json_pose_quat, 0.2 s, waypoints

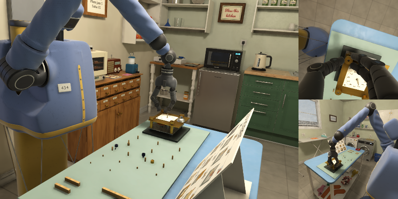R 549 259 104, 0 0 -100, 94 35 0, 16, tips 0 -22 177, 15 16 179, -15 16 179. Base. Camera 1141 -782 472, -53 81 -26, 82 57 8
{"arm": {"position": [0.549, 0.259, 0.104], "rotation": [0.001, -0.570, -0.822, 0.002], "gripper": 0.016, "thumb": [0.000, -0.022, 0.177], "index": [0.015, 0.016, 0.179], "middle": [-0.015, 0.016, 0.179]}, "base": [0.000, 0.000, 0.000]}

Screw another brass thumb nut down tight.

{"arm": {"position": [0.549, 0.260, 0.104], "rotation": [0.002, -0.580, -0.815, 0.002], "gripper": 0.000, "thumb": [0.000, -0.017, 0.175], "index": [0.015, 0.013, 0.177], "middle": [-0.015, 0.013, 0.177]}}
